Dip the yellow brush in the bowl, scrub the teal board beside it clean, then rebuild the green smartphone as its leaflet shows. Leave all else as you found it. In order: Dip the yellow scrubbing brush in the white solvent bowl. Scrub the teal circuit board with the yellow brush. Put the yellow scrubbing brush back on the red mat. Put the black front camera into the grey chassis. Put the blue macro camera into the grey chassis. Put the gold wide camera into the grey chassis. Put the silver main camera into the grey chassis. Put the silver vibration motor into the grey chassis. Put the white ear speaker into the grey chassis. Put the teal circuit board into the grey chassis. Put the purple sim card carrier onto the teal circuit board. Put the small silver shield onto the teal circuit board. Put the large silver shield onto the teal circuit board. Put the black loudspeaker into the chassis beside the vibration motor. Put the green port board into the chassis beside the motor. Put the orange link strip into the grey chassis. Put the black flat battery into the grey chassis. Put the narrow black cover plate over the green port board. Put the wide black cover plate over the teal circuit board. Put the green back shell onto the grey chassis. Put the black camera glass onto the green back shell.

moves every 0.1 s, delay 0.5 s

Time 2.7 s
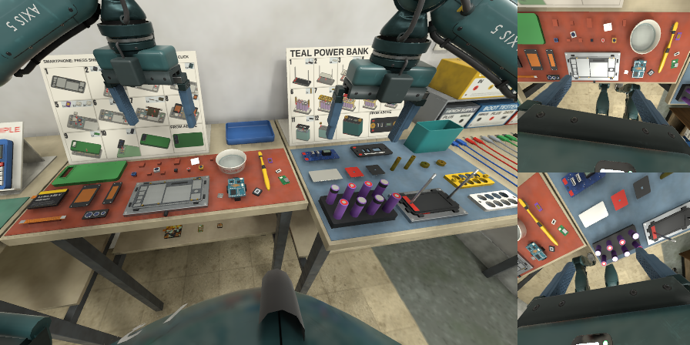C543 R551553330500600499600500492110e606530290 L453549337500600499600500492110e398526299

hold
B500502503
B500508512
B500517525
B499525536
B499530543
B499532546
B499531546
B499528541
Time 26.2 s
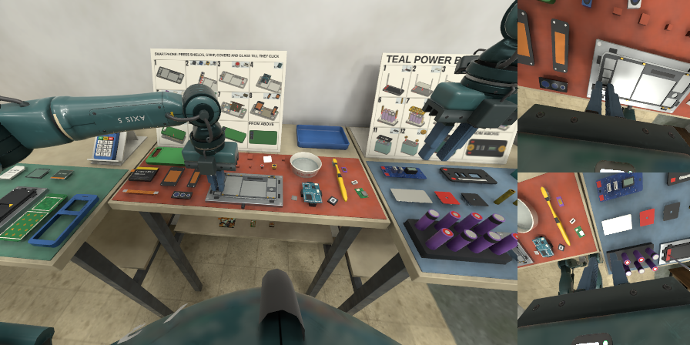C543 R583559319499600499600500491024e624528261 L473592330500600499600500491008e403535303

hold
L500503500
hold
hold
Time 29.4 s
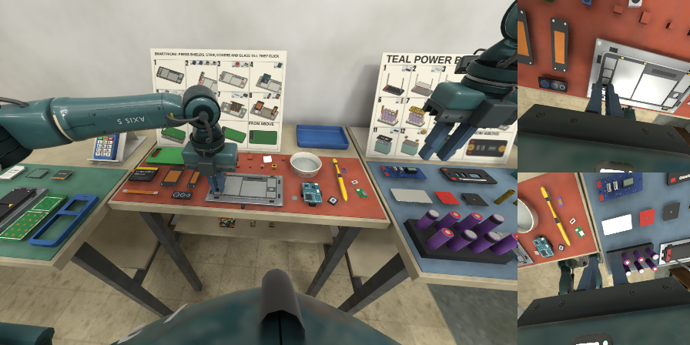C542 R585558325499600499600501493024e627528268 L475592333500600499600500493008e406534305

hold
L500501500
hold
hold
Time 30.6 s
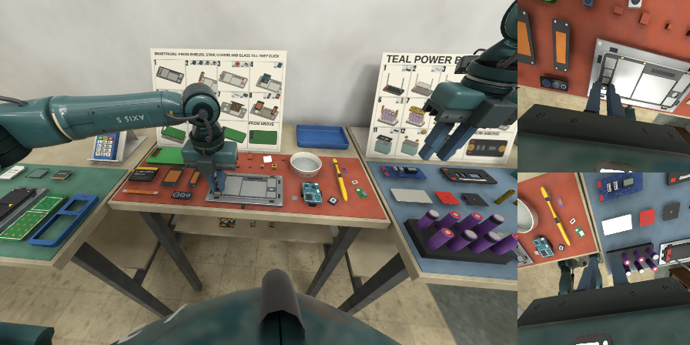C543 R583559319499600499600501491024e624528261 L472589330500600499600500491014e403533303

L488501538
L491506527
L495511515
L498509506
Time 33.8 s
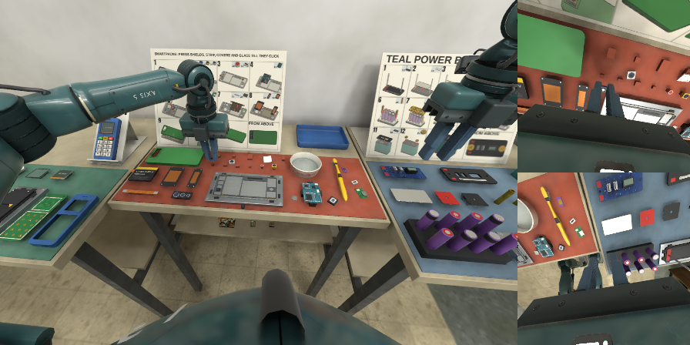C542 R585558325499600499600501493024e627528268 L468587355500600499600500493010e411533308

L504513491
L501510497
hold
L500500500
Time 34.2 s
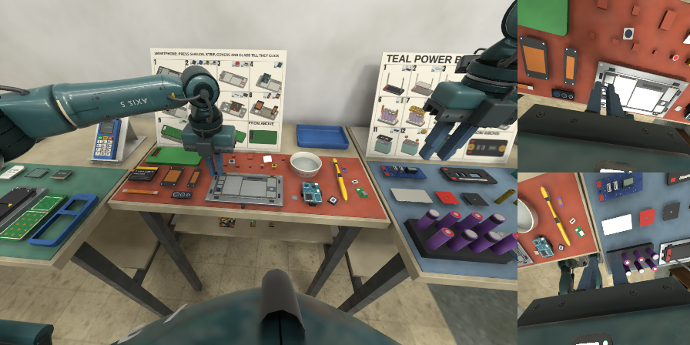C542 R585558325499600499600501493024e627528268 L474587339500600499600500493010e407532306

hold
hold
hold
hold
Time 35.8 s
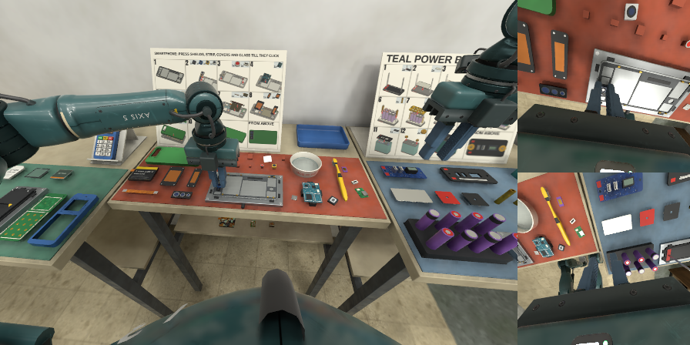C543 R583559319499600499600500491024e624528261 L473592333500600499600500491010e405535304

hold
hold
hold
hold
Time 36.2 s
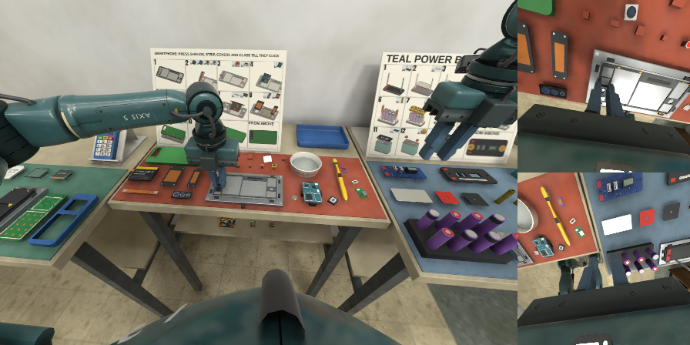C543 R583559319499600499600501491024e624528261 L473592333500600499600500491010e405535304

hold
L500501500500500500504
hold
hold
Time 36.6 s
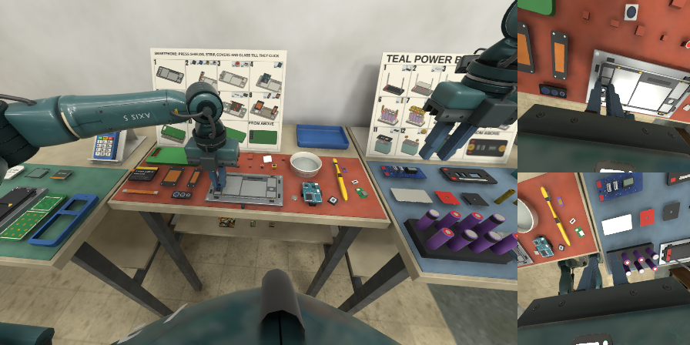C543 R583559319499600499600501491024e624528261 L473592333500600499600500491010e405535304

hold
hold
hold
L502490501
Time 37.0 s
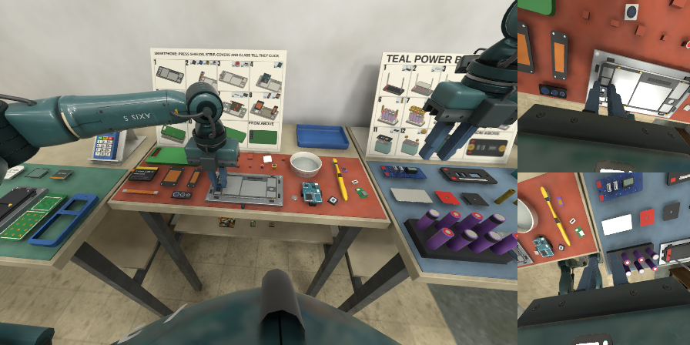C542 R585558325499600499600500493024e627528268 L475592337500600499600500493014e407535306

L506480504500500500510
L519481511
L532491518
L542498523
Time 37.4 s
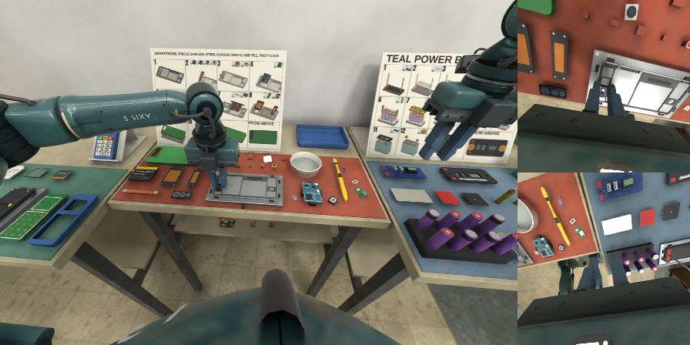C543 R583559319499600499600501491024e624528261 L473593333500600499600500491014e405535304

L544500524500500499500
L545500525
L544500525
L542500524
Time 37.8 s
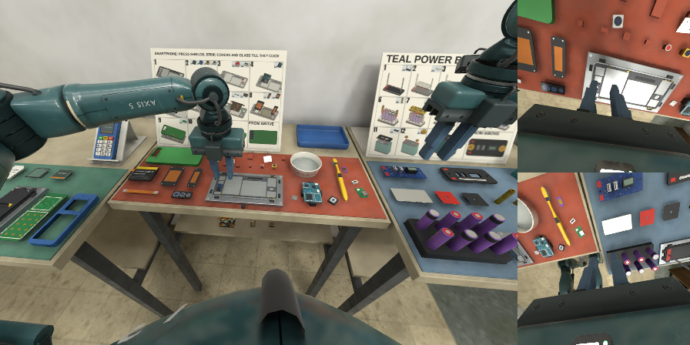C543 R583558319499600499600500491024e624528262 L480586338500600499600500491024e412532307

L537501521
L526506515
L515511509
L505510504
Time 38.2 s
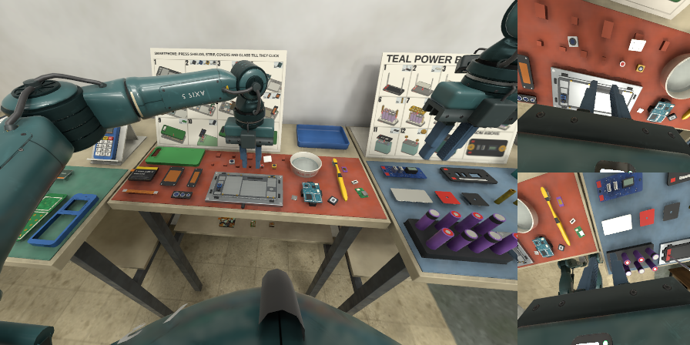C543 R583558319500600499600500491024e624528261 L498586348501600498600499491024e433533312

hold
hold
hold
hold
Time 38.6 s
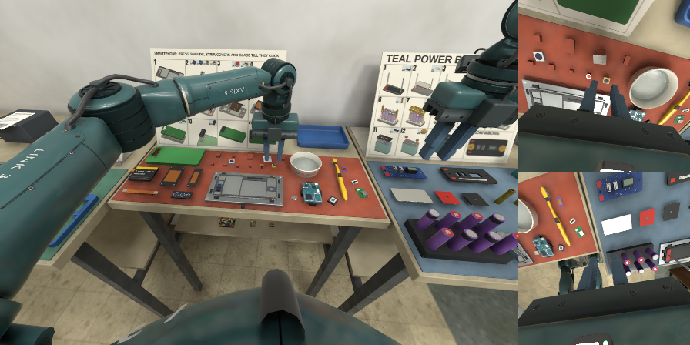C542 R585558325499600499600500493024e627528268 L511588358501600498600499493024e450534316

hold
hold
L500504500500500500495
L500509501
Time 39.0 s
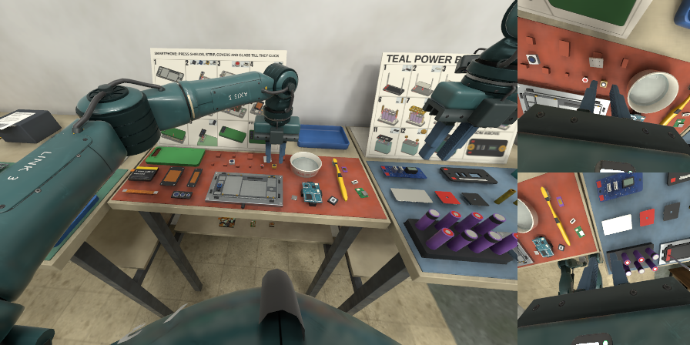C543 R583559319499600499600500491024e624528261 L510590354501600499600499491024e448535313

L500511501
L500510501
L500507500
L500503500500500500494
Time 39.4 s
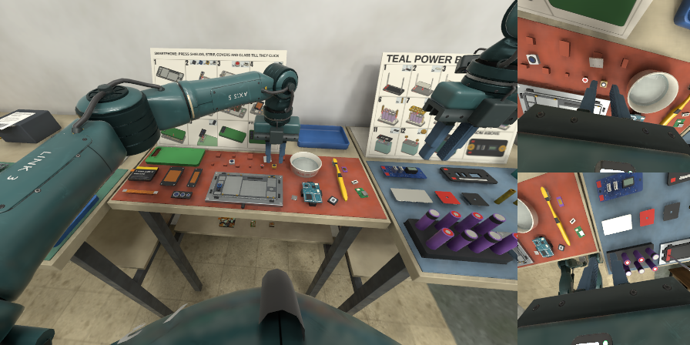C543 R583559319499600499600501491024e624528261 L510590354501600499600499491023e448535313

hold
L500499500500500500497
hold
hold
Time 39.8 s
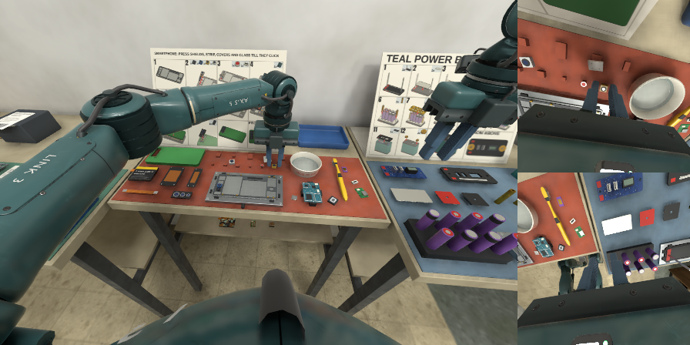C542 R585558325499600499600501493024e627528268 L512594359501600499600499493019e450537316

hold
L499489499
L495479497
L481479491
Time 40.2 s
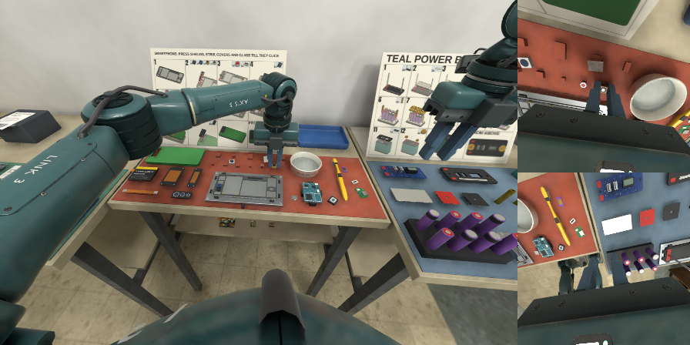C543 R583559319499600499600501491024e624528261 L510594354501600499600499491012e448537313

L466489484
L456496479e449494497
L453499477e445496492
L452500476e448497489
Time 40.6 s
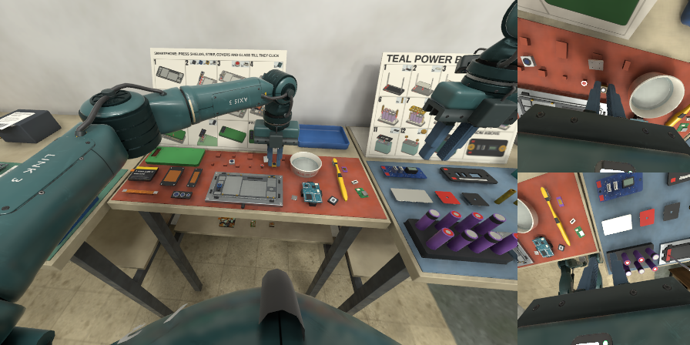C543 R583559319499600499600501491024e624528261 L510590354501600499600499491012e447535313

L452501477
L458502480499500501500
L466503483
R500500500 L479509489
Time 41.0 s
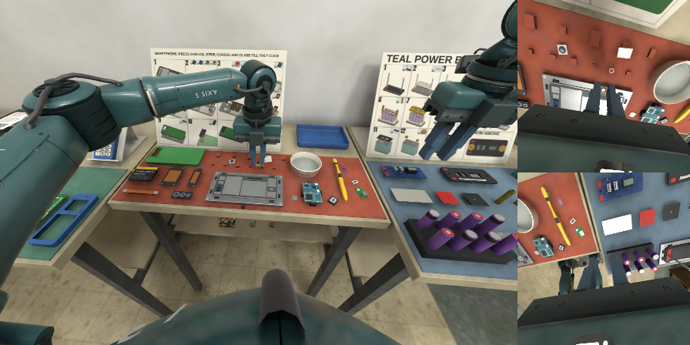C543 R583559319499600499600501491024e624528261 L493587346501600499600499491012e427532311

L489513494
L496510498
hold
hold
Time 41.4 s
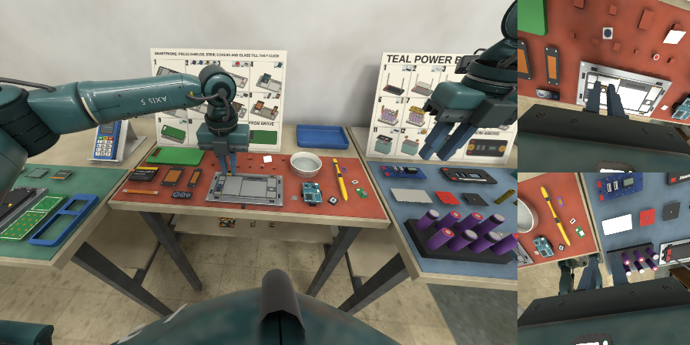C543 R583559319499600499600501491024e624528261 L476587338501600499600499491012e409532306

hold
hold
L500500500
hold
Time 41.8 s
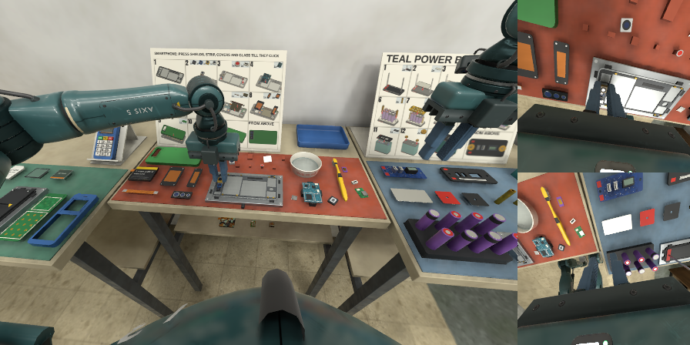C543 R583559319499600499600501491024e624528261 L473591336500600499600500491012e406534304

hold
L500502500501500500500
L500503500502500500500
L500505500502500500500
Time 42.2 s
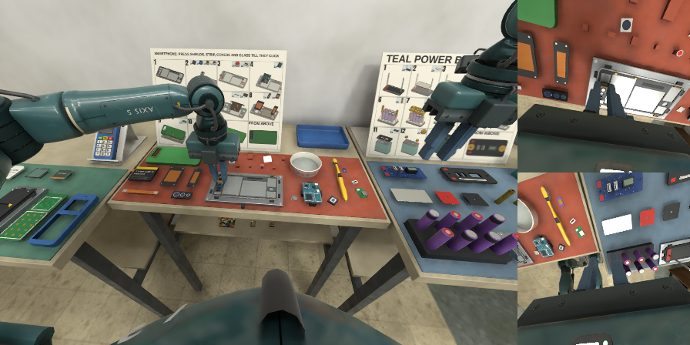C543 R583559319499600499600500491024e624528261 L473591336500600498600500491012e406534304

L500505500
hold
L500501500
hold
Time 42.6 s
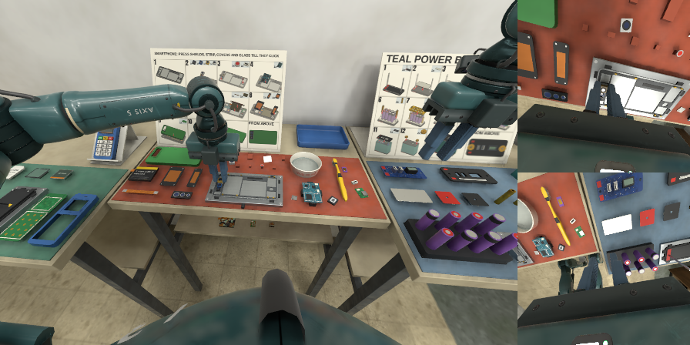C542 R585558325499600499600501493024e627528268 L475591340500600500600500493012e408534307

hold
hold
hold
hold
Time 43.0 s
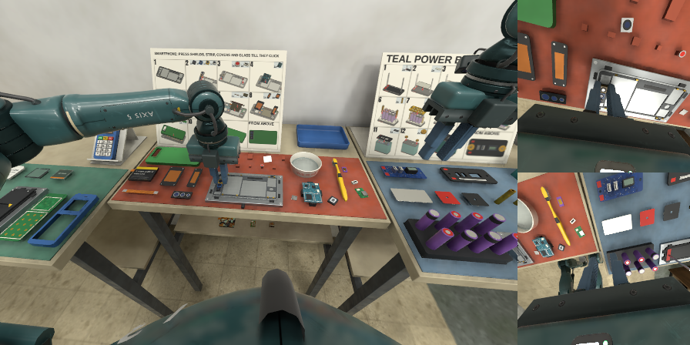C543 R583559319499600499600501491024e624528261 L473593336500600501600500491012e406535304

L500500500500500500504
hold
hold
hold
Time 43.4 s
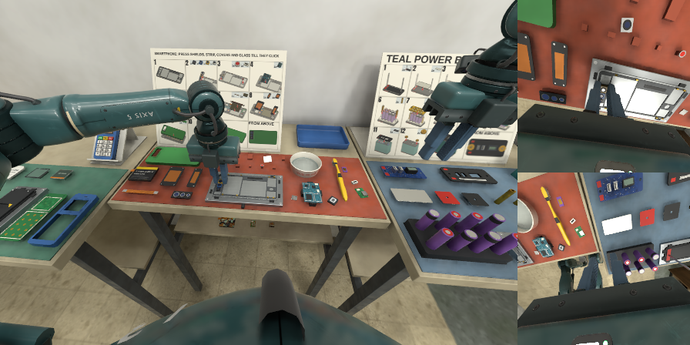C543 R583559319499600499600501491024e624528261 L473593336500600501600500491012e406535304

hold
hold
L500490502
L501480505500498500511
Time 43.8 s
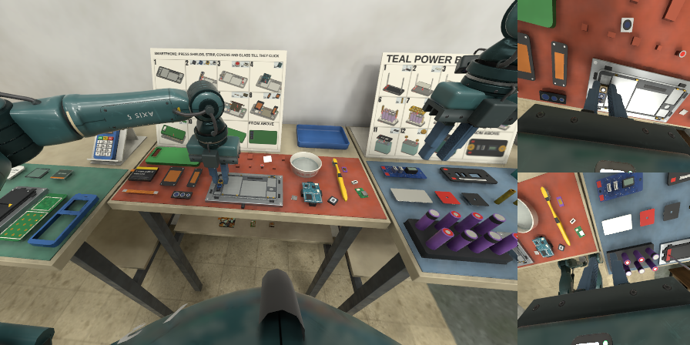C543 R583559319499600499600501491024e624528261 L473593336500600501600500491016e406535304

L502482507500488499500
L502491509500477499500
L502498512500469500500
L503499514500466500500
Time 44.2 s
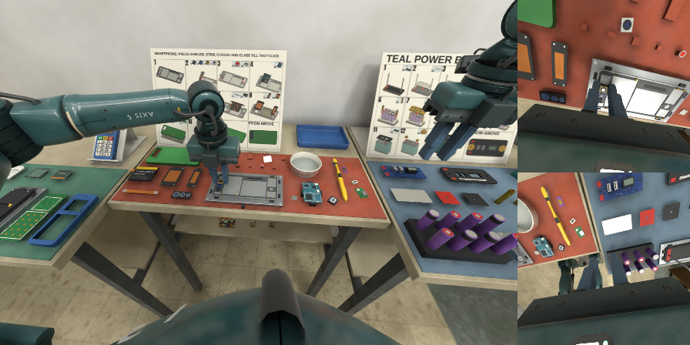C543 R583559319499600499600500491024e624528261 L473591337500600501600500491016e406534304

L503500516499465500500
L502501516499465500500e510496504
L503501516500466500500
L503499516500466500500
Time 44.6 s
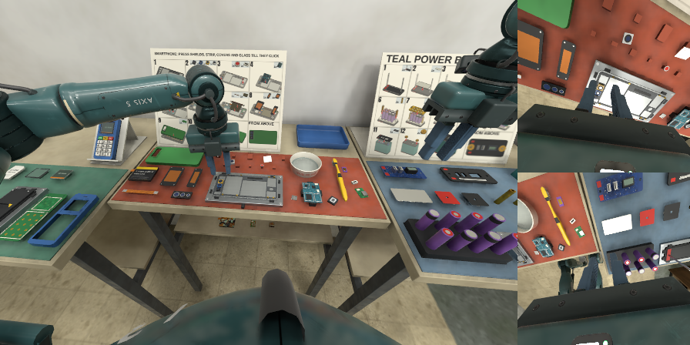C542 R585558325499600499600500493024e627528268 L476586344501600501598499521027e410532308

L503499516500466500500
L503500517500465500500
L503500516500466500500
L503500516500465500500
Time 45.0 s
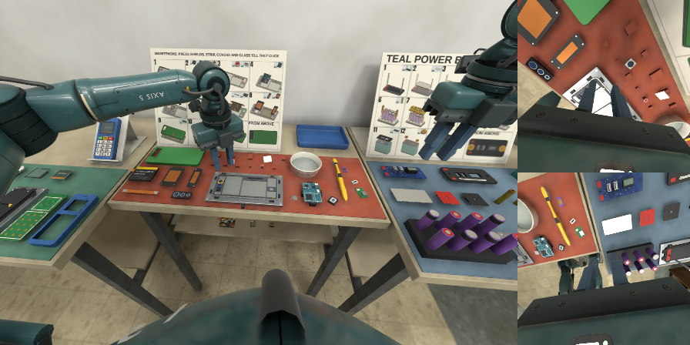C543 R583559319499600499600500491024e624528261 L475587347500600500577500564027e412531307

L503501514500466500500
L502502512500467499500
L502506510500477499500
L501510509501488500500
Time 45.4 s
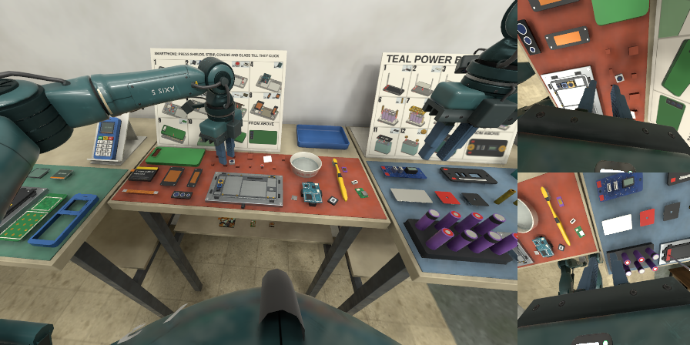C543 R583559319499600499600500491024e624528261 L477586354500600499537501593027e418531309

L501509505501496501500
L500504502500499500500
L500500500
hold
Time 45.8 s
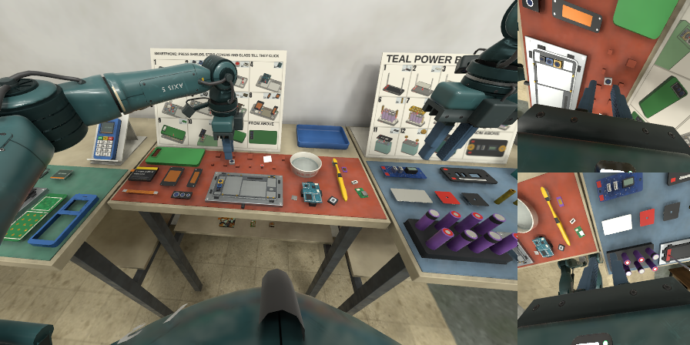C542 R585558325499600499600500493024e627528268 L479587363501600498492502600027e424532313

hold
hold
hold
hold
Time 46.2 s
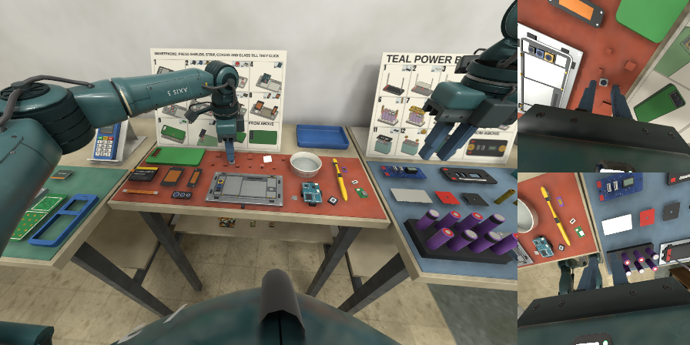C542 R585558325499600499600500493024e627528268 L479589364501600498488502599027e425533313

hold
L500506500501499500495
L500512500501498500500
L499516500500498500500
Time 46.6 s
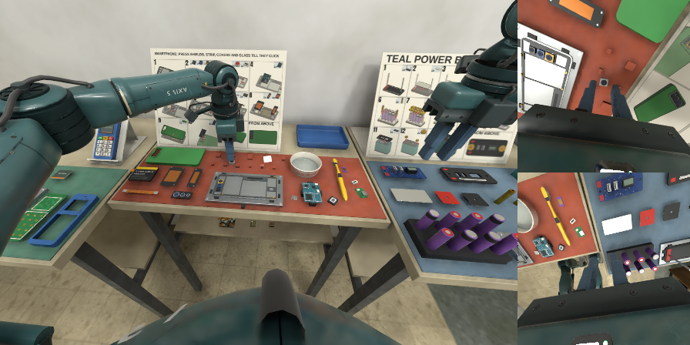C542 R585558325499600499600501493024e627528268 L479589364501600498488502599027e425533313

L499514500500498500500
L499509500
L500503500500500500494
hold
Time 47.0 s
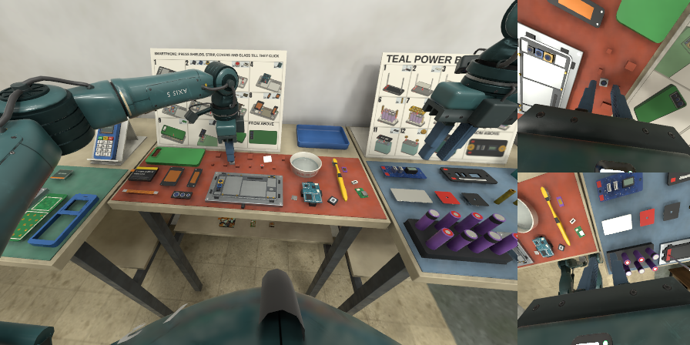C542 R585558325499600499600501493024e627528268 L479592364501600499487501599022e425534313

L500500500500500500497
hold
L500500500
hold
